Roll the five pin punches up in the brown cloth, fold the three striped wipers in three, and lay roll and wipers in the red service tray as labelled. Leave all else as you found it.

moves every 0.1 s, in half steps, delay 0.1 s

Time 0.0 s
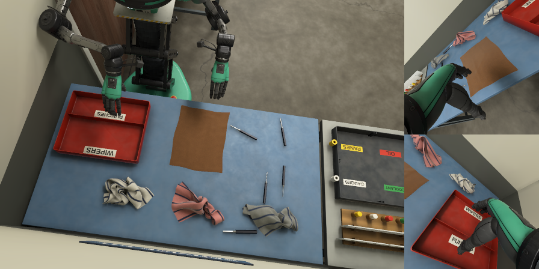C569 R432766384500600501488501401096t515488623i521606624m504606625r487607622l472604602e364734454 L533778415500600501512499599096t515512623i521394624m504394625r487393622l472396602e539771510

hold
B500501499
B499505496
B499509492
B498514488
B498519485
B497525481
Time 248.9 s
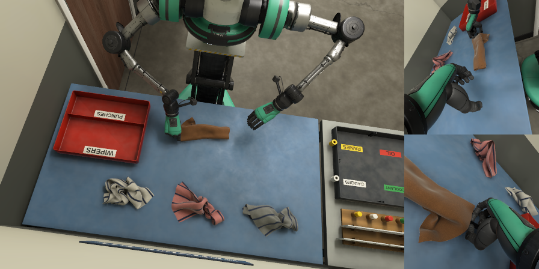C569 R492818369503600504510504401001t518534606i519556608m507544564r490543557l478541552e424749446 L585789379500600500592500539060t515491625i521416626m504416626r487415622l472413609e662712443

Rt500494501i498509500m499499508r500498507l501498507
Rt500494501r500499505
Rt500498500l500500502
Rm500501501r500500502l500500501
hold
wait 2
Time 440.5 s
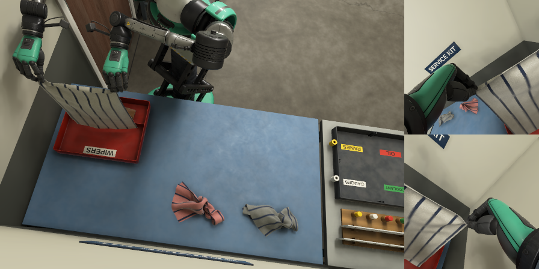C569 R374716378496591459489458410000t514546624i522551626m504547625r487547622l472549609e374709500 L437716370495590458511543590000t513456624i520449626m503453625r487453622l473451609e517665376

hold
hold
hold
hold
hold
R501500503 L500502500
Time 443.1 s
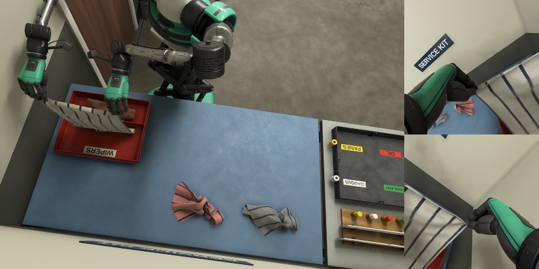C569 R373731366495591459490458410000t514547624i523551626m504547625r487547622l472549609e375714491 L436734355495591459510541591000t513456624i520449626m503453625r487453622l473451609e517671371

R498516480 L499518485
R498518482 L498518487
R498518482500500500500 L498520487503500499500
R498520482 L498520487
R498522482503500499500 L499520485
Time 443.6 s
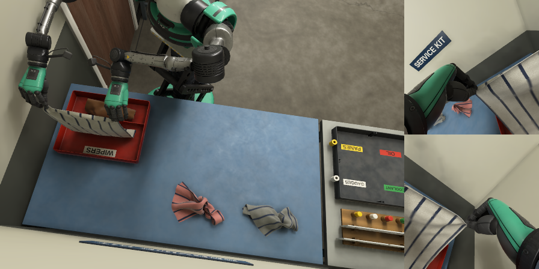C569 R372736361495591460490459409000t514547624i523551626m504547625r487547622l472549609e376716486 L435739351495592461510540591000t513456624i520449626m503453625r487453622l473451609e517674370

R498522482 L498520487
R499522485 L498522487
R499524485e504500489 L500524489502500501500
R496524486502500501500e505500485 L500524489
R496522486 L500524489
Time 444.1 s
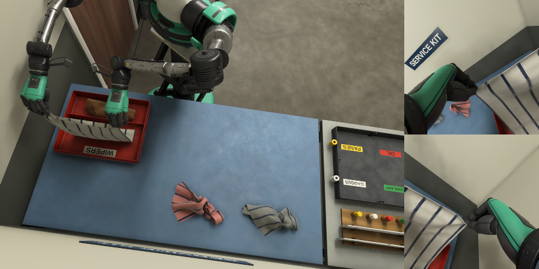C569 R372742357496592461490461409000t514547624i523551626m504547625r487547622l472549609e378717482 L435745348495592461510539592000t513456624i520449626m503453625r487453622l473451609e516677368

R499524485 L498524489
R498524487 L498524489502500501500
R500522489 L499522491
R501518492 L500518494
R499512496502500501500 L501510496
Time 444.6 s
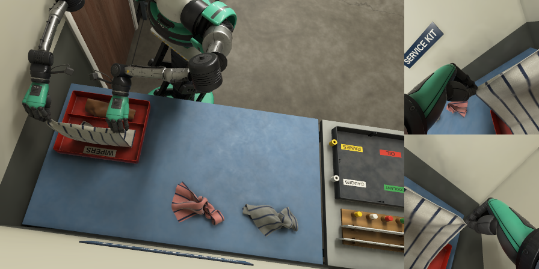C569 R371749353496592462490461408000t514547624i523551626m504547625r487547622l472549609e380720477 L435752345495593463510538592000t513456624i520449626m503453625r487453622l473451609e515680367

L501504498
hold
L499500502501500498500
R500498500
hold
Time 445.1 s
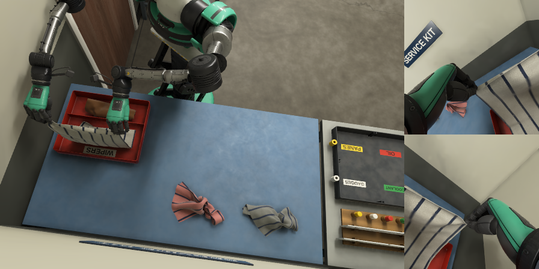C569 R371750353495593463490462408000t514547624i523551626m504547625r487547622l472549609e380720477 L435753345495593463510537592000t513456624i520449626m503453625r487453622l473451609e515681366

hold
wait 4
R500504500 L502502501
R501508503 L501508503
R501516504 L501516504
R500522506501502498500 L502522507
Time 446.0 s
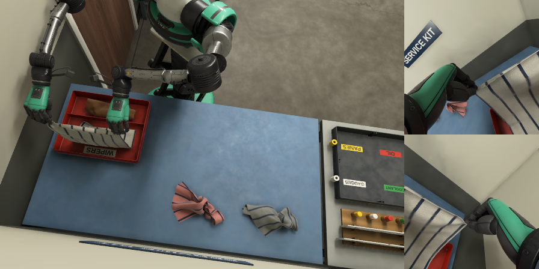C569 R371751353495593463490462408000t514547624i523551626m504547625r487547622l472549609e380720477 L435754345496593463510537592000t513456624i520449626m503453625r487453622l473451609e515681366

R502526507 L501524509500502500500
R503526510 L502526511e489506500
R502524511 L502524511
R500522511 L502522511
R502522511503500499500 L502520513
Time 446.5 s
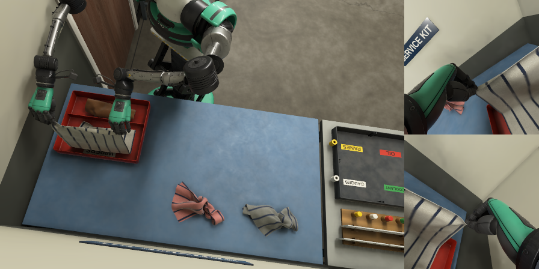C569 R372757355496593463489463408000t514547624i523551626m504547625r487547622l472549609e380723479 L435760347495593463511537592000t513456624i520449626m503453625r487453622l473451609e512683366

R502522513 L503520516503500499500
R503520516503500499500 L502520518504500499500
R502518518504500499500 L502520518504500499500
R503518520 L503518520504500499500
R503518522504500499500 L503518520
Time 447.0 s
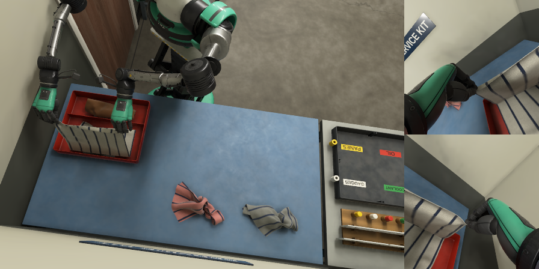C569 R372763358496594465489465407000t514547624i523551626m504547625r487547622l472549609e379725482 L435765351496594465511535593000t513456624i520449626m503453625r487453622l473451609e510686366

R502518524 L503516522504500499500
R503514522504500499500 L503514522e488502504
R502514524e493496519 L504514525504500499500
R504512525504500499500 L504512525
R502506520 L502508518
